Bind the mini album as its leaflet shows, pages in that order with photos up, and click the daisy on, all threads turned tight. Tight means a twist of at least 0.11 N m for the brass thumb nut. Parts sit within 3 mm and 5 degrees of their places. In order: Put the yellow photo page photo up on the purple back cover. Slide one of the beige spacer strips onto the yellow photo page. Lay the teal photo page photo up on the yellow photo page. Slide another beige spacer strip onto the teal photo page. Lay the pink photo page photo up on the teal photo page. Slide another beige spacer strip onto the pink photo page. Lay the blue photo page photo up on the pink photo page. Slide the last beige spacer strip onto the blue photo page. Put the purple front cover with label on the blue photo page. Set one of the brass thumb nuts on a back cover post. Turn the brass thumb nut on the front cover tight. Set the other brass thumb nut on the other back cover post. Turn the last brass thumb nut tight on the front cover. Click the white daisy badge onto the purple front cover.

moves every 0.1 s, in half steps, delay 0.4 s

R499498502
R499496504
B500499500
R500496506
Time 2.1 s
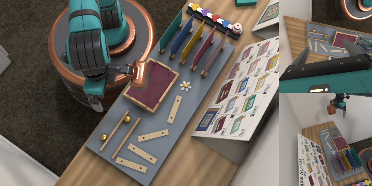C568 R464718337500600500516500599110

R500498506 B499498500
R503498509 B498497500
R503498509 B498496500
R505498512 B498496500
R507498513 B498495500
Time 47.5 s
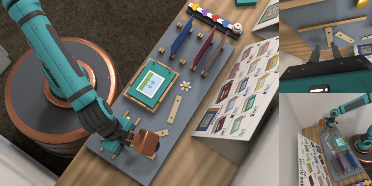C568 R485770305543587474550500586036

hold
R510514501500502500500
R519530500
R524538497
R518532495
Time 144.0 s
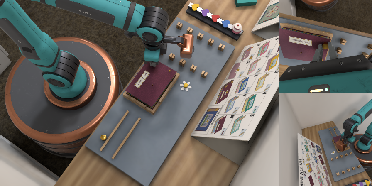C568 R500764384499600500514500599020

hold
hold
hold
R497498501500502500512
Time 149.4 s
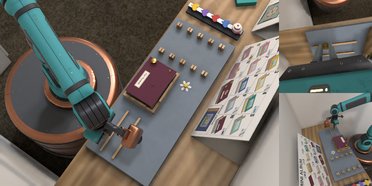C568 R459768320500600500545501589020

R590474593503456499500
R590474593501456498500
R591472591501456498500
R591474591503456499500
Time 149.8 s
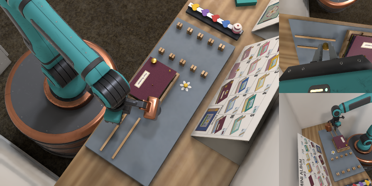C568 R473763334500600499521501598020

R591474591503456499500
R591474591503456499500
R589474591503456499500
R581482584502458501500
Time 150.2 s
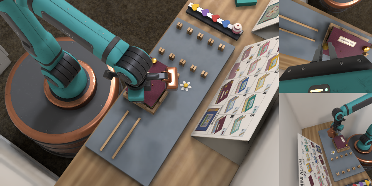C568 R487759347500600499498501600020

R570490572502464501500
R547508550501472498500
R526518529501482498500
R508518513
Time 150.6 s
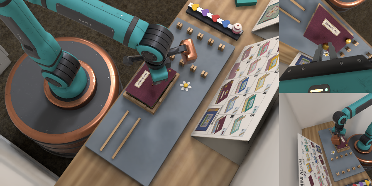C568 R504755364500600499470501595020

R503510505
hold
hold
hold
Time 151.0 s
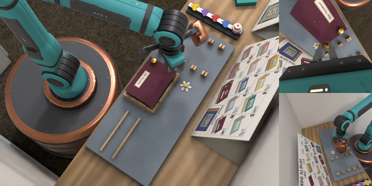C568 R513754373500600499454500589020

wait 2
R498500499
R498504499
R498510499
R500512500
R500512500
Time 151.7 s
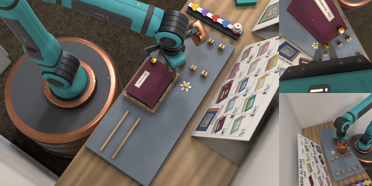C568 R514756374500600500452500588020

R498512499
R497512501
R497512501
R499512502
